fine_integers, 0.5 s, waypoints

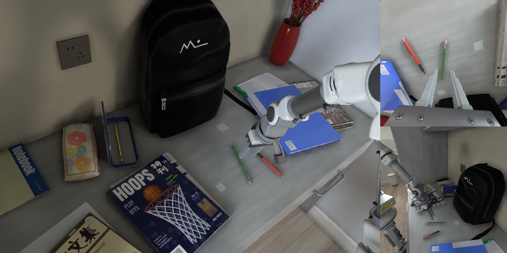R 484 157 821, 24 10 -97, -39 92 0, 28. Camera -151 357 1544, 70 -1 -71, 12 -98 13
48366,15666,82124,-5678,28251,744,2836

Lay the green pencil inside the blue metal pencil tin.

49700,16055,76370,-5800,28220,740,2836
